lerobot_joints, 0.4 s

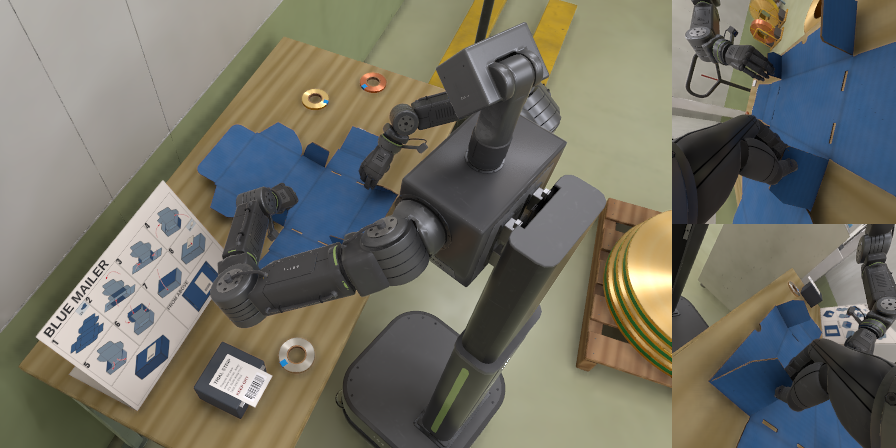R joints 31 54 -63 110 81 -48 -64, 376 -128 55, 16 6 -99, -17 99 4, 0, tips 9 34 103, 15 43 104, 4 45 107, -10 36 101, -23 40 92. L joints 52 45 -81 94 86 -36 -73, 494 101 67, 40 -7 -91, 20 98 1, 0, tips 15 -35 104, 17 -45 106, 3 -42 104, -10 -38 101, -23 -40 92. Torso joints 810. Base. Camera -200 662 1328, 37 -41 -83, -74 -68 1
{"right_j1.pos": 30.6, "right_j2.pos": 53.7, "right_j3.pos": -63.5, "right_j4.pos": 110.3, "right_j5.pos": 81.0, "right_j6.pos": -48.5, "right_j7.pos": -64.3, "right_grip.pos": 0, "right_thumb_x.pos": 9.1, "right_thumb_y.pos": 34.3, "right_thumb_z.pos": 102.8, "right_index_x.pos": 15.4, "right_index_y.pos": 43.1, "right_index_z.pos": 104.5, "right_middle_x.pos": 4.4, "right_middle_y.pos": 45.3, "right_middle_z.pos": 106.7, "right_ring_x.pos": -10.0, "right_ring_y.pos": 36.0, "right_ring_z.pos": 100.9, "right_little_x.pos": -23.1, "right_little_y.pos": 39.7, "right_little_z.pos": 91.9, "left_j1.pos": 52.4, "left_j2.pos": 44.9, "left_j3.pos": -81.5, "left_j4.pos": 94.4, "left_j5.pos": 86.4, "left_j6.pos": -36.0, "left_j7.pos": -73.1, "left_grip.pos": 0, "left_thumb_x.pos": 15.4, "left_thumb_y.pos": -34.5, "left_thumb_z.pos": 103.7, "left_index_x.pos": 17.5, "left_index_y.pos": -45.4, "left_index_z.pos": 106.1, "left_middle_x.pos": 3.3, "left_middle_y.pos": -41.7, "left_middle_z.pos": 103.9, "left_ring_x.pos": -9.9, "left_ring_y.pos": -38.1, "left_ring_z.pos": 100.8, "left_little_x.pos": -22.8, "left_little_y.pos": -40.1, "left_little_z.pos": 92.2, "t1.pos": 809.7, "forward.pos": 0.0, "left.pos": 0.0, "turn_left.pos": 0.0}

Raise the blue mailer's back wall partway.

{"right_j1.pos": 33.1, "right_j2.pos": 47.9, "right_j3.pos": -63.3, "right_j4.pos": 98.9, "right_j5.pos": 87.4, "right_j6.pos": -52.6, "right_j7.pos": -70.7, "right_grip.pos": 0, "right_thumb_x.pos": 17.9, "right_thumb_y.pos": 55.7, "right_thumb_z.pos": 92.6, "right_index_x.pos": 16.2, "right_index_y.pos": 32.2, "right_index_z.pos": 99.6, "right_middle_x.pos": 4.1, "right_middle_y.pos": 32.1, "right_middle_z.pos": 100.0, "right_ring_x.pos": -9.4, "right_ring_y.pos": 35.6, "right_ring_z.pos": 100.7, "right_little_x.pos": -22.8, "right_little_y.pos": 40.3, "right_little_z.pos": 91.8, "left_j1.pos": 43.8, "left_j2.pos": 48.5, "left_j3.pos": -80.2, "left_j4.pos": 103.9, "left_j5.pos": 54.6, "left_j6.pos": -25.8, "left_j7.pos": -57.0, "left_grip.pos": 0, "left_thumb_x.pos": 13.6, "left_thumb_y.pos": -58.3, "left_thumb_z.pos": 92.3, "left_index_x.pos": 15.9, "left_index_y.pos": -27.5, "left_index_z.pos": 98.1, "left_middle_x.pos": 3.4, "left_middle_y.pos": -38.0, "left_middle_z.pos": 102.3, "left_ring_x.pos": -9.7, "left_ring_y.pos": -36.8, "left_ring_z.pos": 100.1, "left_little_x.pos": -22.7, "left_little_y.pos": -40.1, "left_little_z.pos": 92.2, "t1.pos": 808.7, "forward.pos": -0.2, "left.pos": 0.2, "turn_left.pos": 0.0}
